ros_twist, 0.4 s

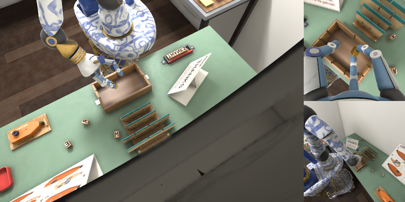R 337 -190 110, 53 34 -78, 16 -94 -30, 38, tips 0 -48 147, 16 6 150, -15 6 150. Camera 737 -255 736, -34 21 -91, 59 81 -3

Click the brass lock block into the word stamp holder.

twist: {linear: {x: 0.029, y: 0.261, z: 0.011}, angular: {x: 0.36, y: 0.44, z: 0.07}}
gripper: {position: 0.024}
thumb: {thumb_x: 0.000, thumb_y: 0.000, thumb_z: 0.000}
index: {index_x: 0.000, index_y: 0.000, index_z: 0.000}
middle: {middle_x: 0.000, middle_y: 0.000, middle_z: 0.000}
